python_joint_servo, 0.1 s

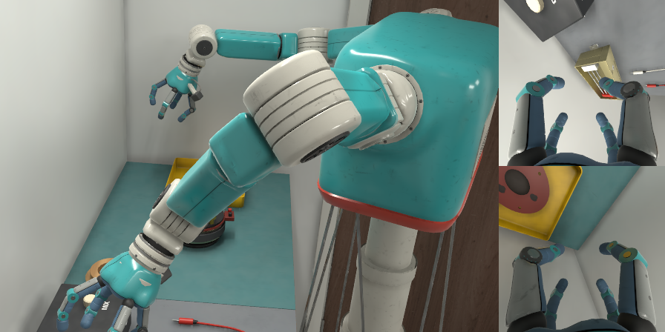R joints 67 27 -52 59 56 -71 28, 661 -157 213, 40 11 -91, 89 18 42, 70, tips 0 -41 123, 42 0 123, 0 42 123, -41 0 123. L joints 52 114 -97 130 -152 56 -72, 278 623 209, 33 55 -77, -62 -49 -62, 70, tips 0 41 123, 41 0 123, 0 -42 123, -41 0 123. Torso joints 615. Base. Camera -169 1128 801, 37 -82 -44, -90 -44 7
right.servo_j([1.167, 0.468, -0.904, 1.025, 0.969, -1.234, 0.487])
right.gripper.move(0.070)
right.move_thumb(0.000, -0.041, 0.123)
right.move_index(0.042, 0.000, 0.123)
right.move_middle(0.000, 0.042, 0.123)
right.move_ring(-0.041, 0.000, 0.123)
left.servo_j([0.908, 1.998, -1.701, 2.274, -2.653, 0.976, -1.265])
left.gripper.move(0.070)
left.move_thumb(0.000, 0.041, 0.123)
left.move_index(0.041, 0.000, 0.123)
left.move_middle(0.000, -0.042, 0.123)
left.move_ring(-0.041, 0.000, 0.123)
torso.move(0.615)
base.move(0.000, 0.000, 0.000)

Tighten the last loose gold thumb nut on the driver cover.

right.servo_j([1.169, 0.470, -0.903, 1.028, 0.970, -1.237, 0.488])
right.move_thumb(0.000, -0.042, 0.123)
right.move_index(0.042, 0.000, 0.124)
left.servo_j([0.957, 2.040, -1.823, 2.199, -2.766, 0.888, -1.099])
left.move_thumb(0.000, 0.042, 0.123)
left.move_index(0.042, 0.000, 0.123)
left.move_ring(-0.042, 0.000, 0.123)
torso.move(0.613)
